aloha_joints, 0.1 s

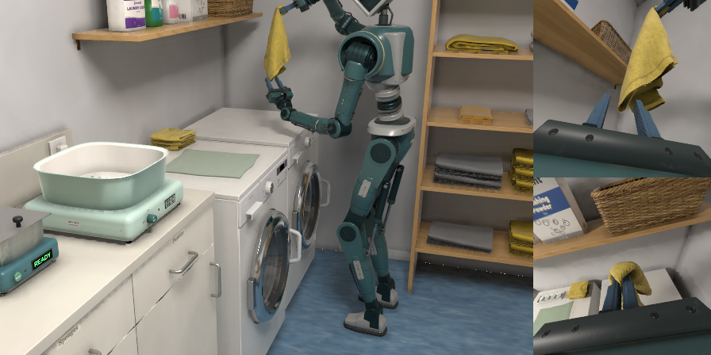R joints 101 31 -57 110 52 -96 57, 523 -94 544, 89 14 -42, 16 -99 1, 5. L joints 12 -4 -23 81 163 -37 -158, 540 -15 238, 63 -47 62, -59 -81 -2, 42. Torso joints 479. Base. Camera -646 2468 703, 42 -85 -32, -90 -44 0
[0.210, -0.073, -0.394, 1.421, 2.844, -0.639, -2.759, 0.38, 1.764, 0.540, -0.991, 1.924, 0.907, -1.667, 0.996, 0.04, 0.479, 0.000, 0.000, 0.000]

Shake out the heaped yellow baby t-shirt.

[0.247, -0.083, -0.404, 1.400, 2.858, -0.618, -2.770, 0.38, 1.764, 0.541, -0.989, 1.925, 0.909, -1.665, 0.994, 0.00, 0.479, 0.000, 0.000, 0.000]
